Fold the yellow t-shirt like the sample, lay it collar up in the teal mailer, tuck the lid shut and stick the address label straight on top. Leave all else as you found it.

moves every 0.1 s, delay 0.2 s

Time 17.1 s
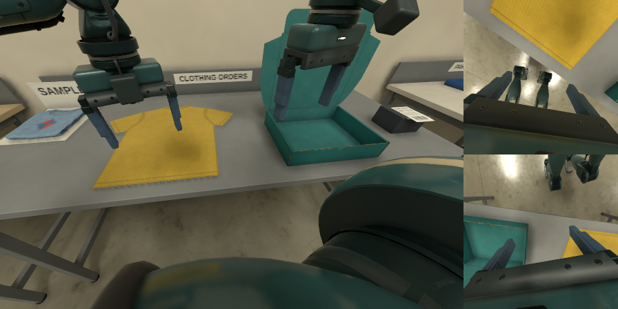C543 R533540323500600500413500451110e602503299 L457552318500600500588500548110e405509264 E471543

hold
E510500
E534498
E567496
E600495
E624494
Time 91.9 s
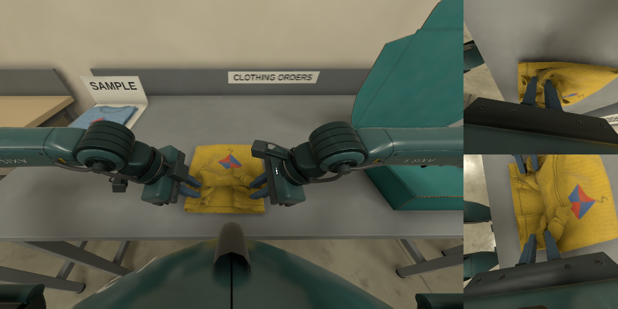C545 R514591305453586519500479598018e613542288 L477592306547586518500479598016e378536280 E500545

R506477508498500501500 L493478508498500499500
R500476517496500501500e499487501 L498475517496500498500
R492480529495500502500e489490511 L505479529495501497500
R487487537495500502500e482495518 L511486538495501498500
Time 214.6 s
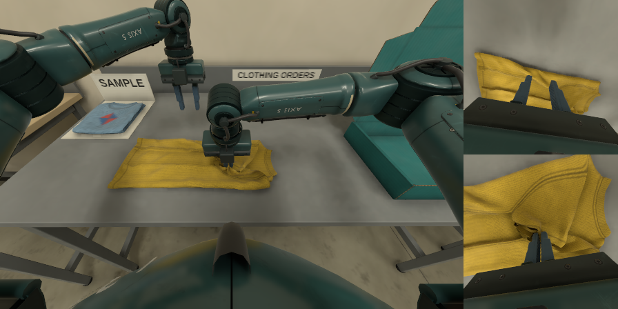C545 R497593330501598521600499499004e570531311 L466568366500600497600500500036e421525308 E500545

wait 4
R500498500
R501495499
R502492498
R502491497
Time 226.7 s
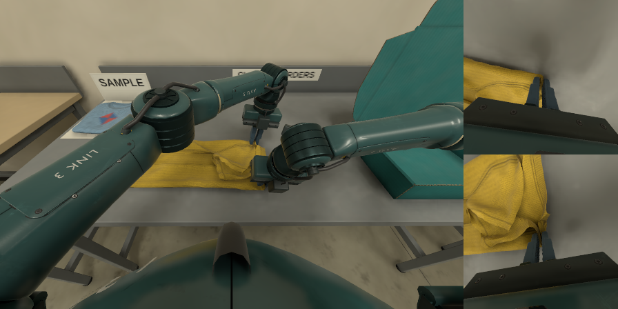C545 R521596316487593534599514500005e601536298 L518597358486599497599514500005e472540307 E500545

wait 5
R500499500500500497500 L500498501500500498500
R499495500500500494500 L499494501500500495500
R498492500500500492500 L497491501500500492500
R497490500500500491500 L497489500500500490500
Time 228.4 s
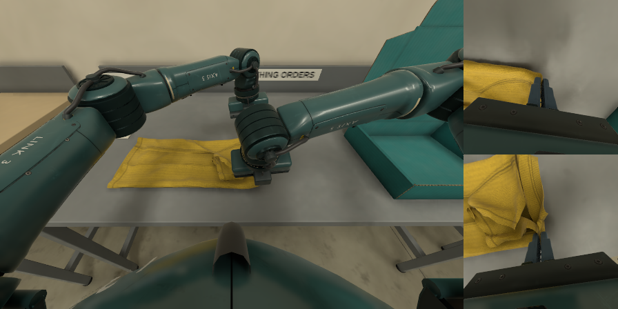C545 R517587315519592534598480499004e578524308 L515588358520598497598480500004e444538313 E500545

R499498499500500496500e490493501
hold
hold
hold
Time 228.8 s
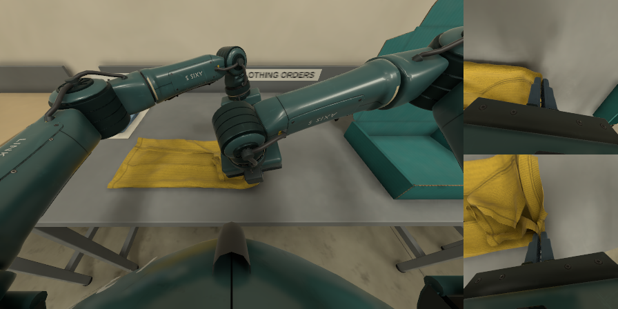C545 R516586315526590534596472500004e573522308 L514586358528596497596472500004e440539313 E500545

hold
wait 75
R497495500500500498500 L498496500500500498500
R495491500500500497500e489486498 L495491500500500497500
R492487500500500496500e484478496 L492486500500500496500
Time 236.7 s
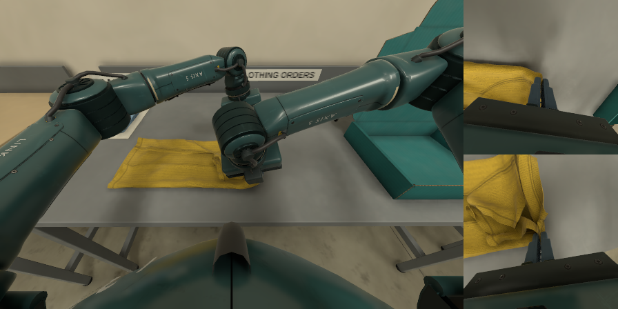C545 R516586315526590534596472500004e573521308 L514586358527596497596473500004e439538313 E500545

R491484500500500495500e481478496 L490483500500501495500
R489482500500500494500e476478495 L488482501500501494500
R486482500500500493500e473475492 L486482501500500493500
R484483500500500493500e471474490 L485482500500500493500
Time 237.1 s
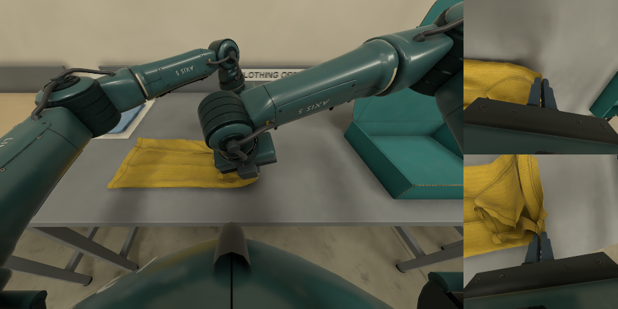C545 R513580315532589534594466500004e565512307 L510581358533594496594467499004e433537313 E500545

R483483500501500494500e471476489 L483482500500500494500
R482484500501500495500e473482490 L482484500500500495500
R482486500500500496500e474484489 L481486499500500496500
R482488500500500497500e476485488 L481488500500500497500
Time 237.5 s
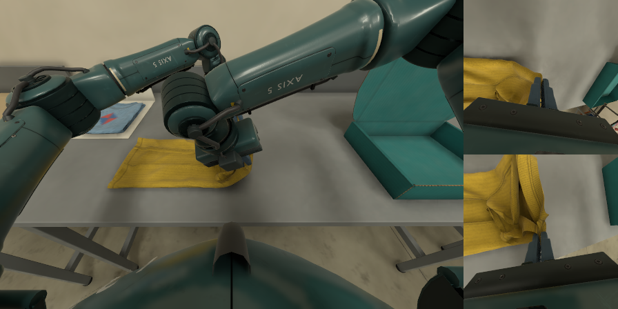C545 R506572315539585534591458500004e553503302 L504573359542591497591458499004e424537311 E500545

R483490500500500497500e478490491 L483490500499500497500
R486493500500500497500e482496495 L486493500
R489495500 L489495500500500498500
R493497500 L494497500
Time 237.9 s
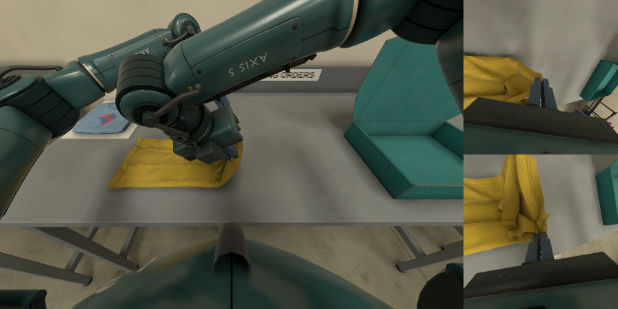C545 R499568315543583534589454500004e544499299 L496568359546589496589454500004e418536309 E500545

hold
hold
L500500500
hold
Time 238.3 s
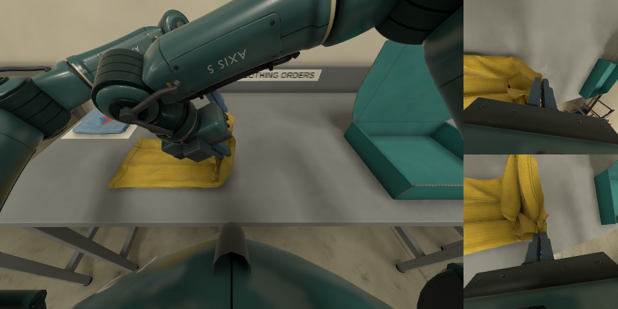C545 R496567315544583534588453500004e542499298 L494568358547588496588453500004e416536309 E500545

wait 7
R500500500500500499500
hold
hold
hold
B500501500
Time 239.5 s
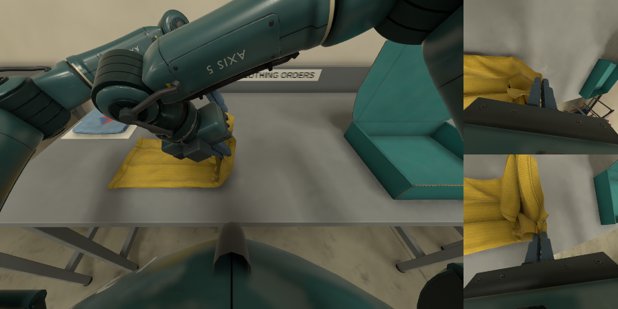C545 R496567315544583534588453500004e542499298 L494567358547588496588453500004e416536309 E500545

B500504500
B500509500
B500515500
B500520500
B500525500
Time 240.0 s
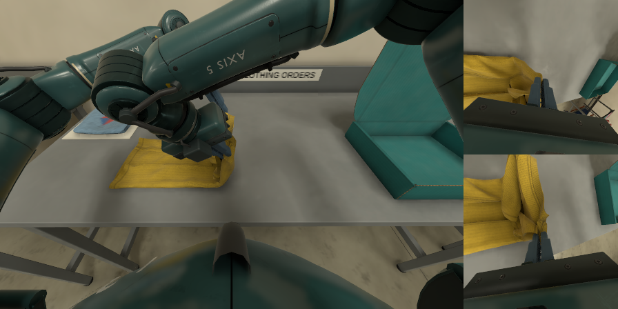C545 R496567315544583534588453500004e541499298 L494567358547588496588453500004e415536309 E500545

B500528499
B500532499
B500534500
B500536500
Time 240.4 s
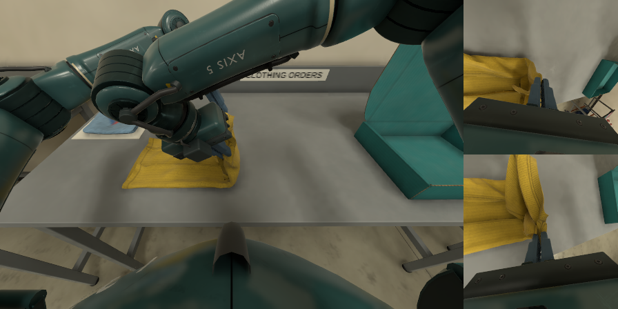C545 R496567315544583534588453500004e540499298 L494567358547588496588453500004e414536309 E500545

B500538500
B500538499
B500538499
B500537499
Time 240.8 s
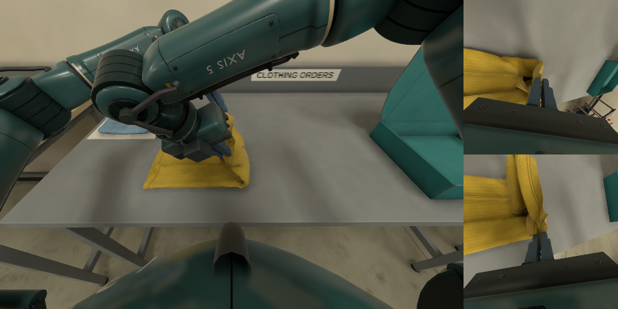C545 R496567315544583534588453500004e540499298 L494567358547588496588453500004e414536309 E500545

B500536500
B500533500
B500530500
B500526500
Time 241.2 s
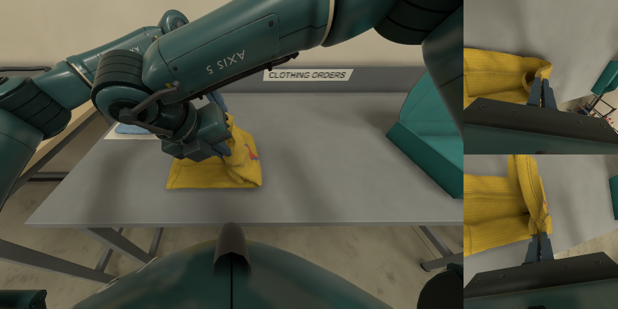C545 R496567315544583534588453500004e540499298 L494567358547588496588453500004e414536309 E500545

B500522500
B500518500
B500513499
B500507499
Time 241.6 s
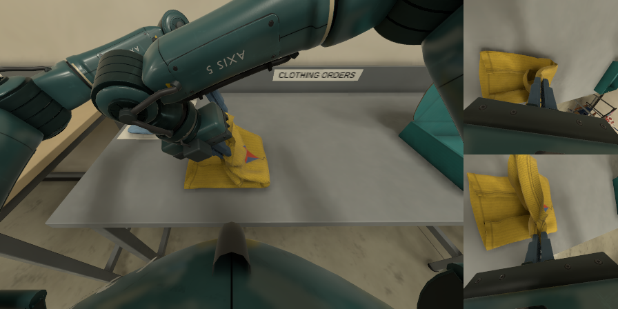C545 R496567315545583534588453500004e541499298 L494567358547588496588453500004e415536309 E500545

hold
hold
hold
hold
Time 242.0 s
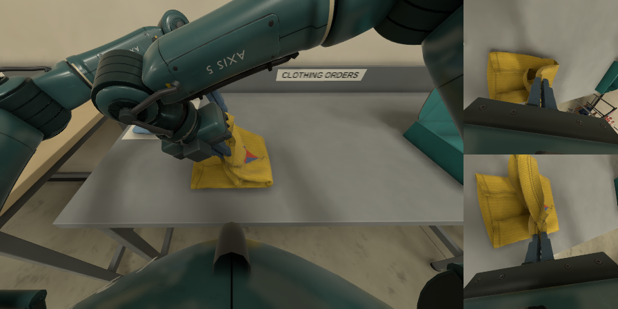C545 R496567315544583534588453500004e542499298 L494567358547588496588453500004e416536309 E500545

hold
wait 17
R496502501500500501500 L496503501500500501500
R492505502500500502500 L492505502500500502500
R489508503500500502500 L489508503500500502500
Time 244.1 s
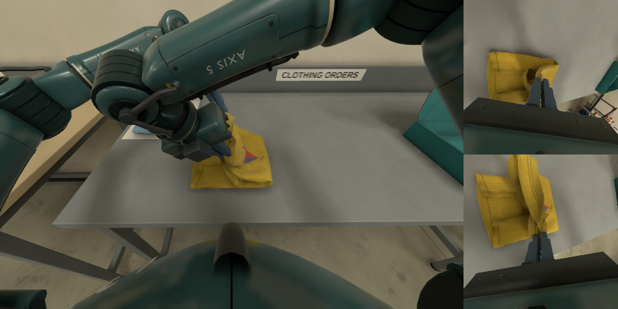C545 R496567315544583534588453500004e542499299 L494568358547588496588453500004e416536309 E500545

R488509503500499503500 L488509504500500503500
R487510503500499504500 L488511504500500504500
R486511503500500504500 L488512503500500504500
R486514503500500504500 L488514502500500504500
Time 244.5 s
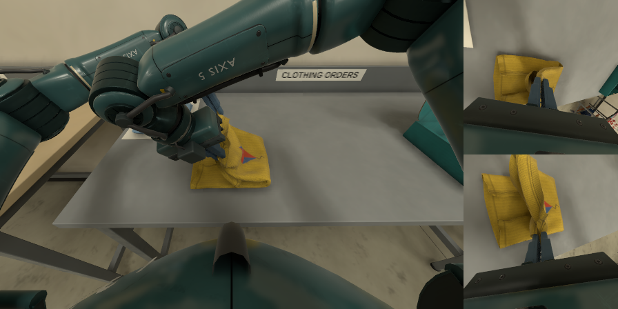C545 R491570316541585534590456500004e539501300 L489571360543590496590457500004e415537308 E500545

R487515502500500505500 L488516502500500505500
R489516501500499507500 L490518501500500506500
R490518500500499508500 L491518500500500507500
R491519499500500508500 L492519499500499508500
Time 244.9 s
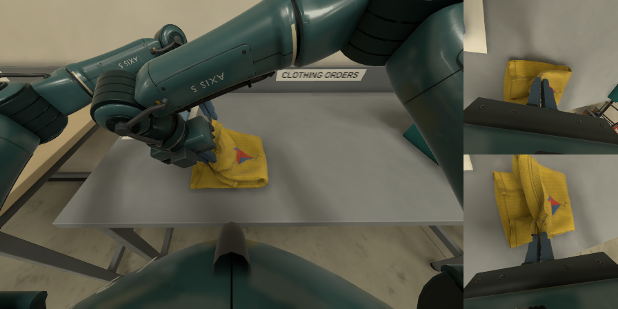C545 R486576317535587534593463500004e537505301 L484577361537593496593463500004e414539308 E500545

R492520499500500508500 L493519500500499508500
R493519499500500508500 L495519499500500508500
R495518499500499508500 L496518499500500508500
R497516498500499508500 L497515499500500508500
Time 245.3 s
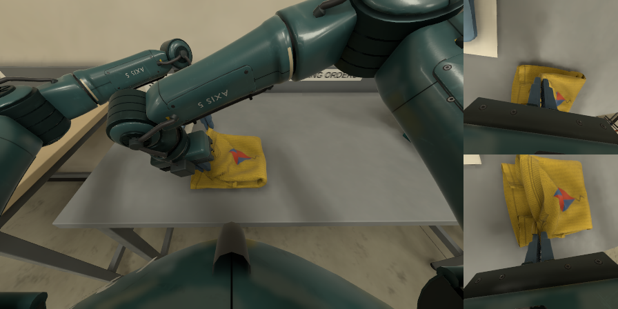C545 R482584317525590534596473500004e538509303 L481585361527596497596473500004e415540308 E500545

R498513498499500508500 L498513499500500508500
R498512498499500508500 L499511499500500507500
R499510498500500507500 L499510499500500506500
R499509498500500506500 L499509498500500506500
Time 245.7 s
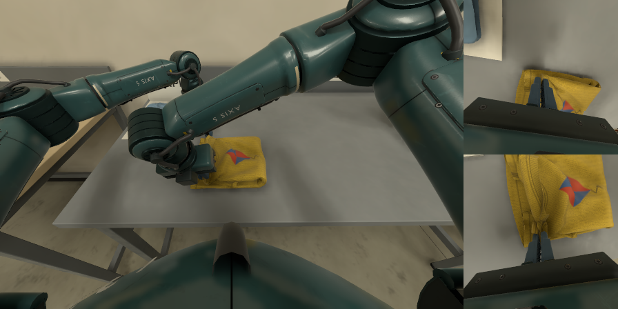C545 R481590317515593534599484500004e542512306 L480591360516599496599484500004e418540309 E500545

R500507498500500505500 L499508498500500506500
R500506498499500504500 L500506498500500505500
R500505499499500504500 L501505499500500503500
R500504500 L501504500500500502500
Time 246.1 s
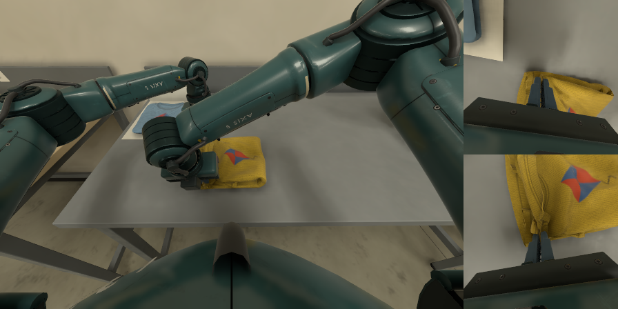C545 R481593316507594535600492500004e544513307 L479595359508600496600492500004e420540310 E500545

L500502500
hold
hold
R501501501500500500510 L500502500500500500510
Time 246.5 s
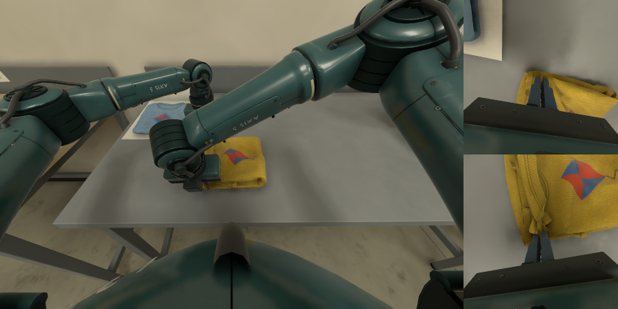C545 R481594316505594534600495500004e545514307 L480596359505600496600495500004e421540310 E500545

R500502501500500500518 L500503500500500500518
R498502501500500501500 L498504500500500501500
R496502500500500502516 L496502501500500502516
R495501500500500502500 L495501500500500502500
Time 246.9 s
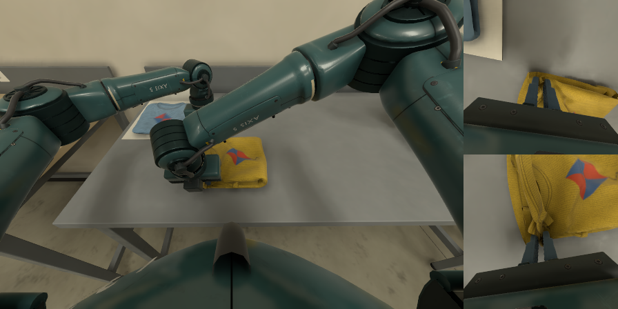C545 R480595316505594534600495500020e545514307 L480596359505600496600495500020e421541310 E500545

R495502500500500502511 L495501500500500502511
R494502500 L494501500
R494502500500500501507 L494501500500500500508
R494501500500500499500 L493501500
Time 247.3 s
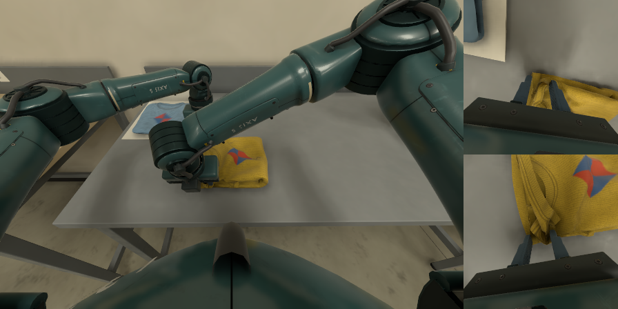C545 R478595316502594534600498500041e545515307 L477597359502600496600498500042e420540310 E500545

R494501500500500498500 L494501500500500498500
R494501500500500497500 L495501500500500497500
R496501500500500496500 L496502500500500496500
R498501500500500495500 L498502500500500495500
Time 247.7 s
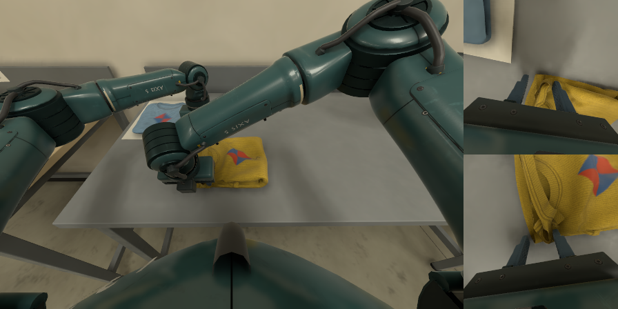C545 R476596316504594534600496500048e541516307 L475597359504600497600496500048e417541309 E500545

R499501500501500496500 L499502500500500495500
R500501500501500497500 L500501500500500496500
R500501501500500497500 L500501501
L500501501500500499500
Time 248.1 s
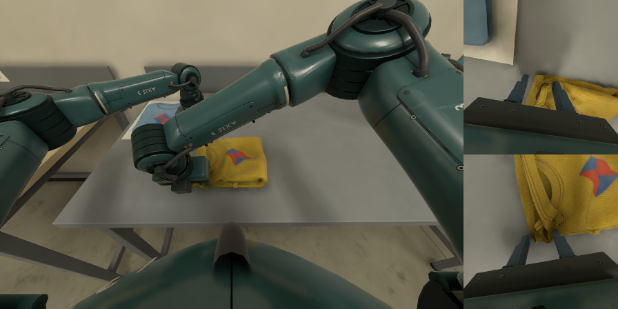C545 R475596316509593535599490500048e537516306 L474598359511599496599489500049e414542308 E500545

hold
hold
hold
hold
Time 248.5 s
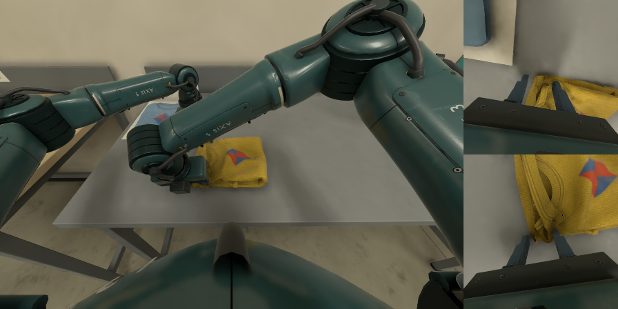C545 R475596316511593534599488500047e536516306 L474598359512599497599488500048e414543308 E500545

hold
L500501500
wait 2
L500502500
R500502500500500501497 L500502500500500500497
R501502500500500500500 L501502500
R502501501500500499497 L502502500500500500493
R503501501500500498500 L502502500500500499500
R504501501500500498494 L502502501500500498495
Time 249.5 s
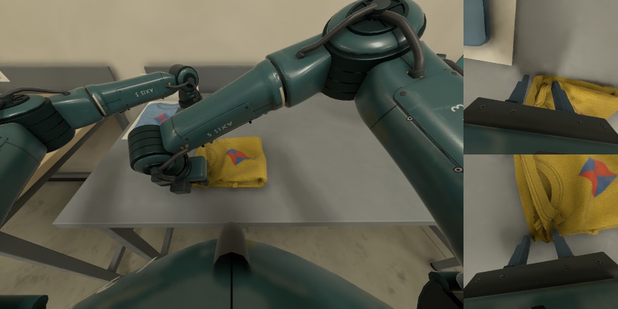C545 R475596316511593534599488500042e537516306 L475598359513599497599487500042e414543308 E500545

R504501500500500498500 L503502501
R504501500500500498495 L503502500500500498495
R504501500500500497500 L504501500500500498500
R503501500500500497495 L503502500500500498495
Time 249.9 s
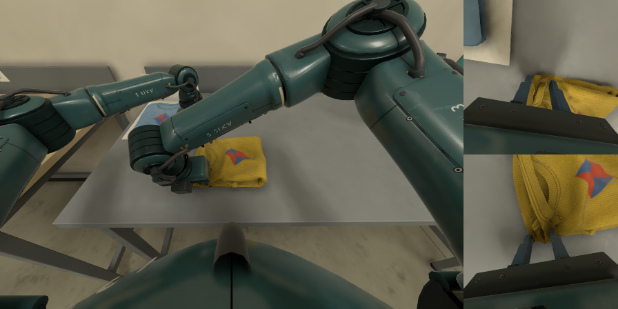C545 R477596316513593534599486500031e537516306 L476598359515599497599485500032e414543308 E500545

R503501500500500497500 L503502500500500497500
R504501501500500496495 L503502500500500497495
R504501501500500495500 L503502500500500496500
R504501501500500495495 L503502500500500496495
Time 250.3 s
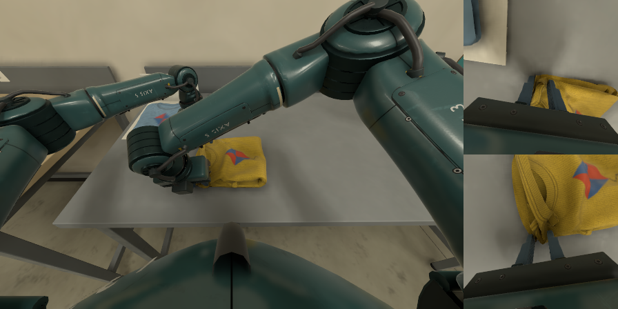C545 R478596316517592534598482500022e535515306 L477598359519598497598481500023e413544308 E500545

R504501501500500496500 L503501500500500496500
R503500500500500496495 L503502500499500496494
R504500500 L504502500
R503500501 L503502500
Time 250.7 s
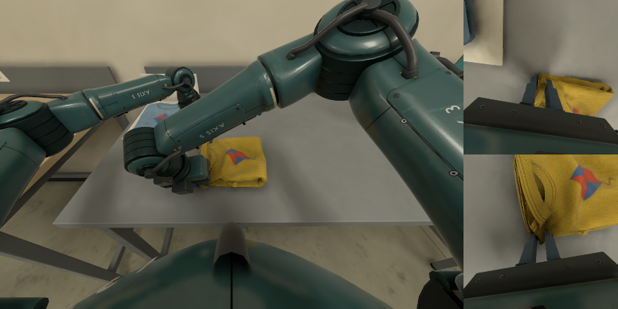C545 R479596316523591534597476501013e533515305 L478598359524597497597476500014e412545307 E500545

hold
hold
R500500500500500500496 L501502500500500500496
hold
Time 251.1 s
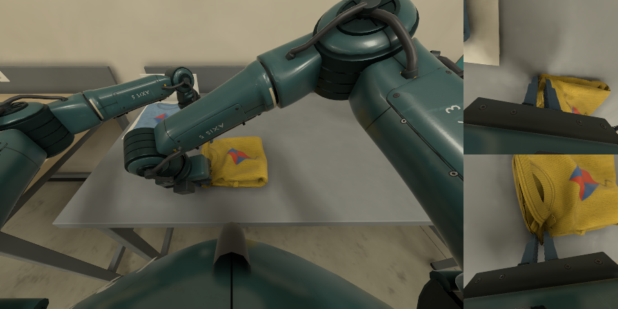C545 R480596316524591534597474501012e534515305 L479598359526597496597474500013e412546307 E500545

hold
L500502500500500500495
L500502500500500500495
hold
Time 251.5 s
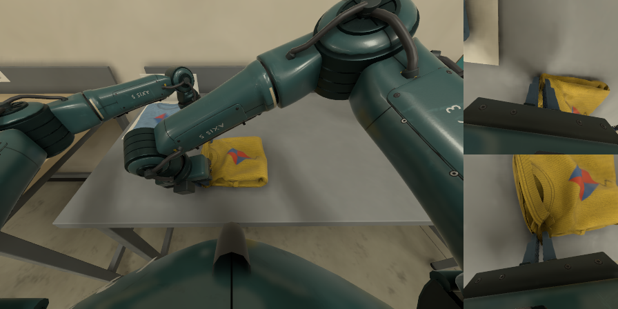C545 R480596316524591534597474501009e534515305 L479597359526596496596474500007e412546307 E500545

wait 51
R500498500 L500500500501500501500
R501494500500500501500 L501497500501500502500
R502491500500500502500 L502493500501500503500
R503489500500500503500 L503489500500500503500
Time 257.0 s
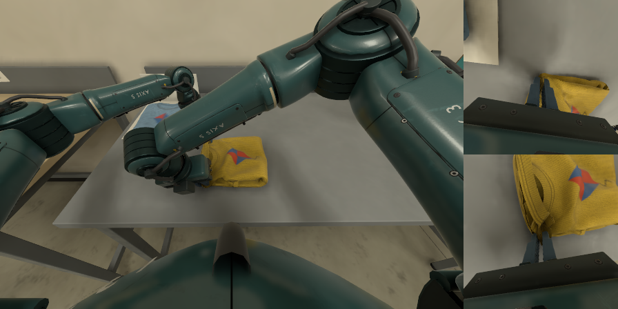C545 R480595316524591534597474501009e534515305 L479597359526597497597474500006e412545307 E500545

R502488500500500503500 L503486500500500503500
R502488500500500503500 L503487500501500503500
R502489500500500503500 L502489500501500503500
R502491500 L502492500
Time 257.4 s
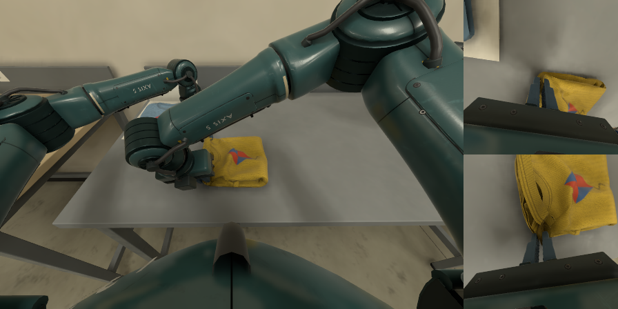C545 R481591316520592535598478501009e538512305 L480592359521598497598479500006e414542308 E500545

L501495500
R500499500
hold
hold
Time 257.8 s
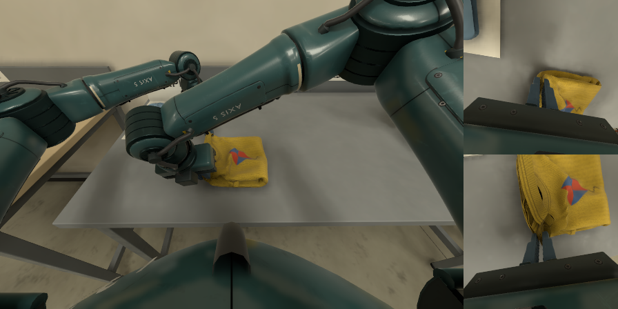C545 R482588316518592535598481501009e540510305 L481589359519598498598481500006e415540309 E500545

R501496500500500501500 L501496500500500501500
R502492500 L502492500501500501500
R504488500500500502500 L504488500501500501500
R504487500 L504487500501500502500
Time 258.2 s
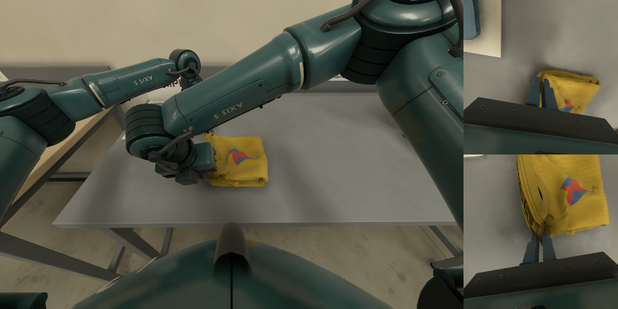C545 R482586316517592535598481501009e542510305 L481588359518598499598482500006e416539309 E500545

R505485501500500502500 L505485500501500502500
R505484500 L506484500501500502500
R507482500501501502500 L507482500501500502500
R508481500501501502500e514487495 L507481499502500503500
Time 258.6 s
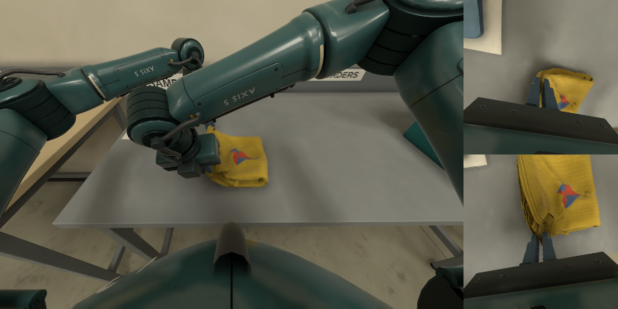C545 R484580316515593535599484501009e546507304 L483582359516599500599484500006e418536309 E500545

R508480500500500503500 L508479499502500503500
R508479499500500503500 L510479499502500503500
R511479499500500502500 L510479500
R512478500501500502500 L511478500501499502500
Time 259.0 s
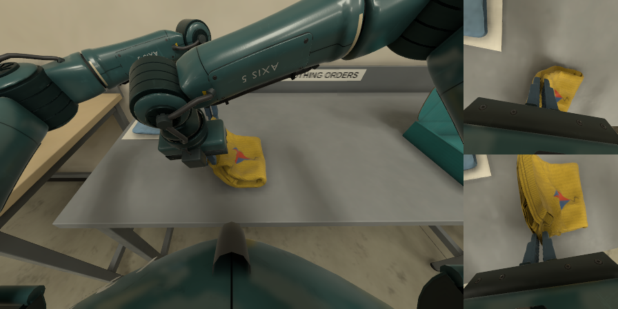C545 R487572316511593535599488500008e553502302 L486573359512599503599488500006e422531310 E500545

R513478500501500502500 L513478500502499503500
R515478500500500502500 L516478499502500503500
R517478500500500502500 L517478499502500502500
R517478499500500502500 L517478499502500502500
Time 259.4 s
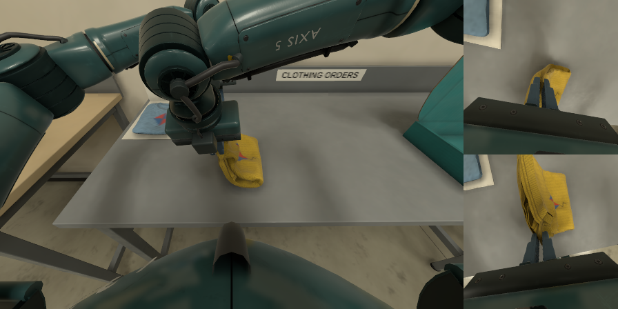C545 R493562316508593536600491500008e561499300 L492564359508600505600492500006e429525310 E500545

R517478499501500502500 L518478499502500502500
R518478499501500502500 L518478499501500502500
R517478500 L517478499501500502500
R515478500500500502500 L515478499502500502500
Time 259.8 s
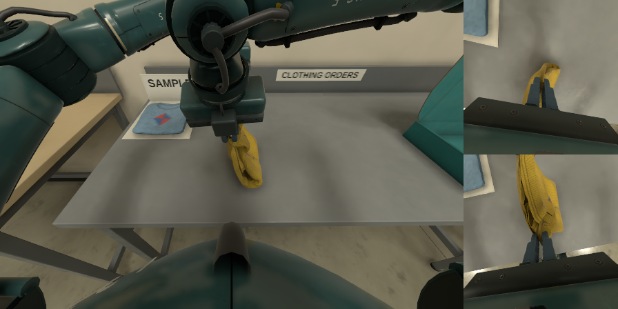C545 R500553315505593537600495501008e571496296 L499555358506600507600494500006e439519310 E500545

R513478499 L513478499502500502500
R512477499501500501500 L512478499
R511477499501501501500 L511478499501500501500
R510478499 L510478499501500501500
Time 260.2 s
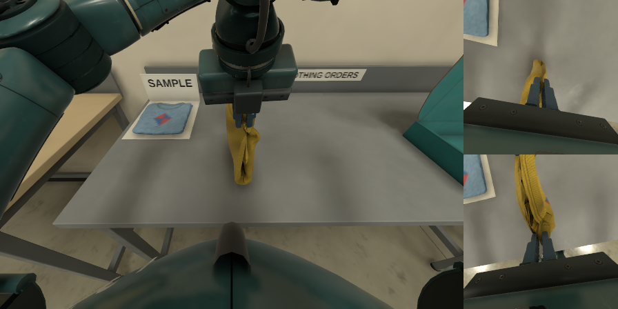C545 R506544315503593538600497501008e578494293 L505545358503600509600497500006e448514308 E500545

R509480499500500501500 L510479498501500502500
R508481499 L509481498
R507482499501500501500 L507482499501500501500
R506483498 L506483499502500501500
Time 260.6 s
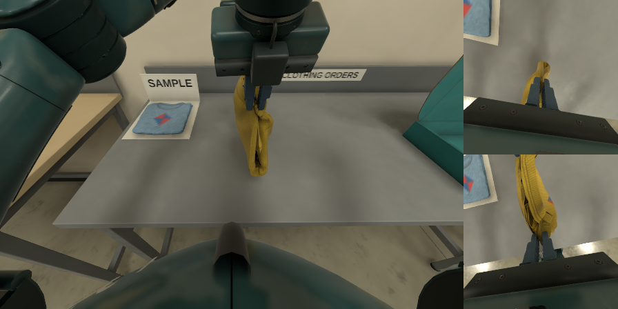C545 R510535314501592538600498501008e582493289 L509537357501599510600499500006e457509304 E500545

R505484498 L506484499
R505485499500500501500e504495492 L505486499
R504488499 L504488499
R503490499 L503490499501500501500
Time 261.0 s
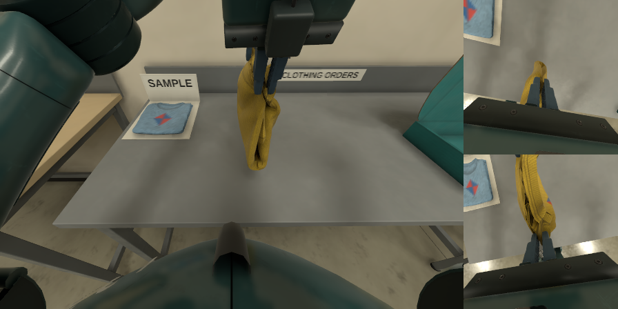C545 R512528314500592539600499501008e585491287 L512530357501599512600499500006e464506301 E500545

R502494500 L502494499
hold
R500500500
hold
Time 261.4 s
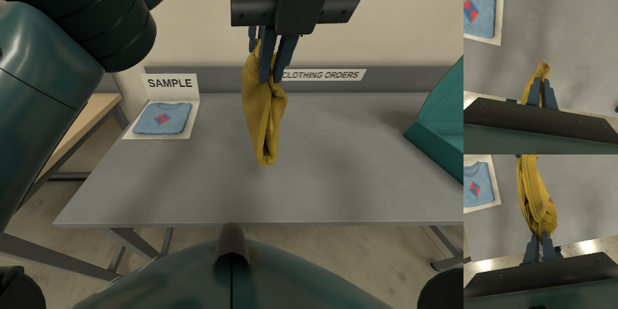C545 R513525314500592539600500501008e585490285 L512527357500599512600500500006e468505298 E500545

hold
hold
hold
hold
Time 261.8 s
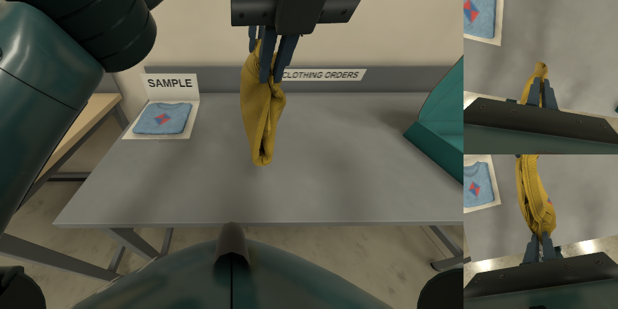C545 R513525313500592539600500501008e585490285 L512527357500599513600500500006e468505298 E500545

hold
hold
hold
hold
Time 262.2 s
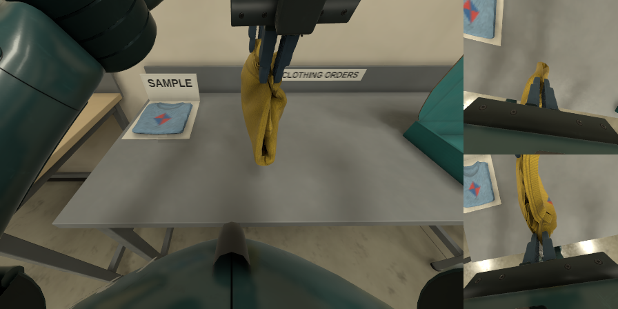C545 R513525313500592539600500501008e585490285 L512527357500599513600500500006e468505298 E500545

hold
hold
B500499500
B500497500
